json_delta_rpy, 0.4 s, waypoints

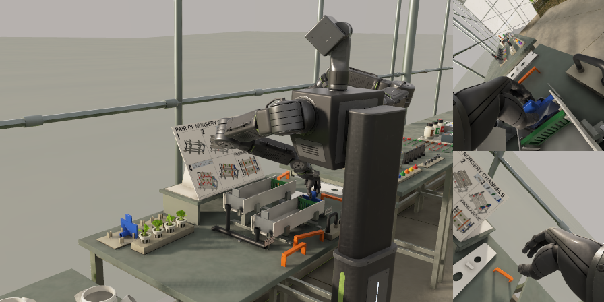R 523 -381 1222, 13 5 -99, 93 34 14, 20, tips 12 23 105, 20 56 105, 5 56 105, -8 34 55, -18 33 49. L 267 -168 921, 3 -6 -100, -19 98 -7, 20, tips 12 -23 104, 20 -55 105, 5 -55 106, -8 -34 51, -18 -33 47. Base. Camera -931 1240 1545, 76 -61 -24, -62 -78 2

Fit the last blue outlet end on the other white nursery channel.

{"right": {"position": {"x": 0.0, "y": -0.2, "z": 0.0}, "thumb": {"thumb_x": 0.1, "thumb_y": 0.1, "thumb_z": 0.0}, "middle": {"middle_x": 0.0, "middle_y": 0.1, "middle_z": 0.0}, "ring": {"ring_x": -0.1, "ring_y": 0.1, "ring_z": -0.8}, "little": {"little_x": 0.2, "little_y": 0.0, "little_z": 0.1}}, "left": {"position": {"x": -1.0, "y": -0.1, "z": 70.0}, "grip": 0.25, "thumb": {"thumb_x": -0.3, "thumb_y": 0.2, "thumb_z": 0.0}, "index": {"index_x": 0.0, "index_y": 0.6, "index_z": 0.0}, "middle": {"middle_x": 0.5, "middle_y": -0.2, "middle_z": 0.0}, "ring": {"ring_x": 0.1, "ring_y": 0.1, "ring_z": 3.8}, "little": {"little_x": 0.5, "little_y": 0.4, "little_z": 2.3}}, "base": {"forward": 0.1, "left": 0.0, "turn_left": 0.0}}
